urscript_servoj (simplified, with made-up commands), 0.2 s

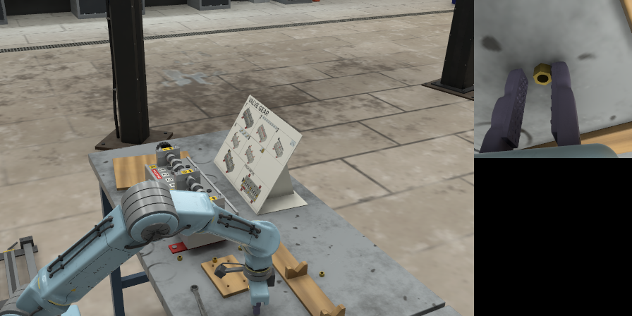R joints 34 41 37 97 -45 62 18, 582 -87 15, -1 1 -100, 36 93 0, 22. Torso joints 438. Base. Camera 83 -1005 922, 39 81 -43, 90 -43 1
servoj([0.5870, 0.7069, 0.6382, 1.6905, -0.7912, 1.0854, 0.3175])
rq_move(177)
set_torso([0.438])
set_base([0.000, 0.000, 0.0000])

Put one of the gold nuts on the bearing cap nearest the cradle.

rq_move(255)
